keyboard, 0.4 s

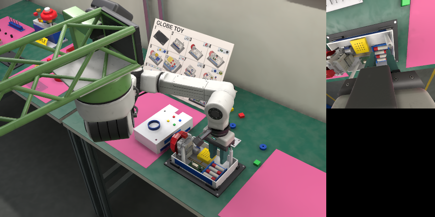R 109 991 915, 0 100 0, 73 0 -68, 32. Base. Camera 1068, -5 64 77, 100 8 0

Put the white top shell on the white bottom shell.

> a30 r48 w26 e15 z30
